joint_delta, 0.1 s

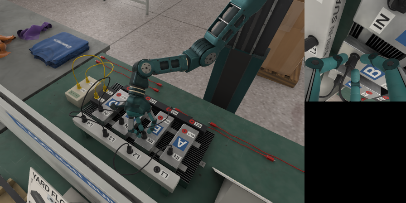R joints 31 29 68 41 -63 150, 578 -159 134, 15 34 -93, -99 3 -14, 28, tips 0 -23 153, 19 11 152, -19 11 152. Torso joints 811. Base. Camera 911 99 769, -56 -37 -74, -57 82 3

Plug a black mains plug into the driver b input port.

R491501511474495514499t500501500i501500500m500500500 B500500500
